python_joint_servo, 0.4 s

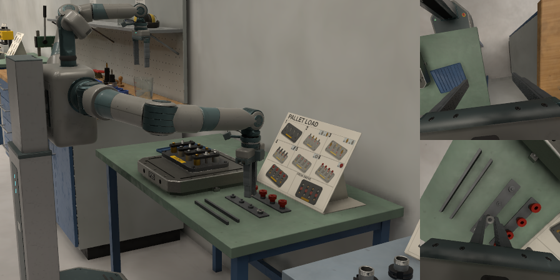R joints 96 84 -103 93 -90 82 -111, 487 -643 58, 0 0 -100, 86 50 0, 22. L joints -22 132 29 88 128 -91 18, 540 467 394, 0 0 -100, 0 100 0, 128. Torso joints 625. Base. Camera -513 -2217 703, 46 86 -24, 88 -47 0
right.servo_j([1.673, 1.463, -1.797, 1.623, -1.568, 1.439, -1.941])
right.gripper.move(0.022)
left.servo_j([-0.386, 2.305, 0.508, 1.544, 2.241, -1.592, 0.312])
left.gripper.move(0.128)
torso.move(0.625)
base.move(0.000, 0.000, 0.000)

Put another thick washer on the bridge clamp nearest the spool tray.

right.servo_j([1.750, 1.434, -1.711, 1.853, -1.537, 1.599, -1.681])
right.gripper.move(0.000)
